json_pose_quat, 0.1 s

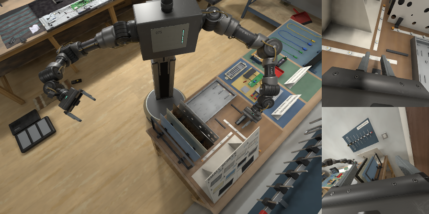R 477 -496 424, 67 74 -7, 71 -67 -23, 110. L 619 388 81, 36 -63 -69, -87 -50 0, 32. Base. Camera 881 -182 1121, -44 6 -90, 20 98 -3
{"right": {"position": [0.477, -0.496, 0.424], "rotation": [0.346, -0.699, -0.215, -0.587], "gripper": 0.110}, "left": {"position": [0.619, 0.388, 0.081], "rotation": [0.197, 0.796, -0.461, 0.340], "gripper": 0.032}, "base": [0.000, 0.000, 0.000]}

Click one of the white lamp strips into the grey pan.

{"right": {"position": [0.476, -0.496, 0.424], "rotation": [0.346, -0.699, -0.215, -0.588]}, "left": {"position": [0.633, 0.392, 0.070], "rotation": [0.193, 0.796, -0.460, 0.342]}}
